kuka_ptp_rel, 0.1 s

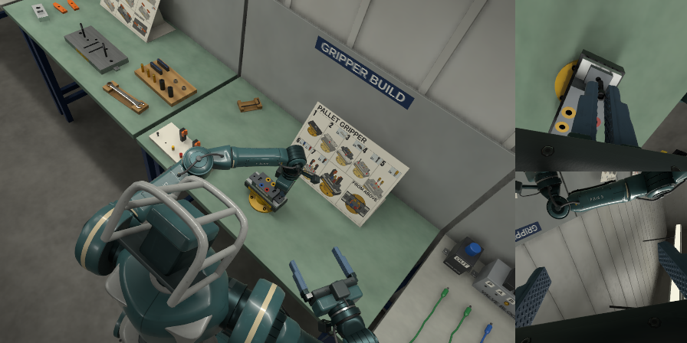R joints 12 46 77 144 -51 89 14, 216 -278 423, 67 74 -7, -73 67 8, 110. L joints 99 -15 -104 42 -73 85 -41, 529 -108 152, 1 0 -100, -99 11 -1, 9. Torso joints 461. Base. Camera -185 -212 1253, 55 17 -82, 44 -89 11

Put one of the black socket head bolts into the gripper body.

R: PTP_REL {A1 0.01, A2 -0.04, A3 0.08, A4 -0.04, A5 0.06, A6 0.08, A7 -0.02}
L: PTP_REL {A1 -0.28, A2 0.82, A3 0.04, A4 1.14, A5 -0.09, A6 -0.78, A7 0.26}
L: GRIP(0.0)
